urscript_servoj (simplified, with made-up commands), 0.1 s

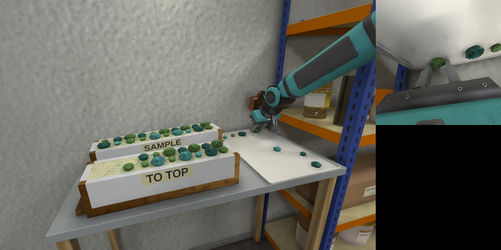R joints -2 17 106 -4 20 6, 898 27 21, 60 0 -80, 0 100 0, 34. Camera 184 507 334, 92 -20 -33, -23 -97 -5
servoj([-0.0385, 0.2945, 1.8500, -0.0721, 0.3501, 0.1005])
rq_move(177)

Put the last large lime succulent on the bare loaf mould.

servoj([-0.0407, 0.2790, 1.8338, -0.0626, 0.3825, 0.0894])
rq_move(181)
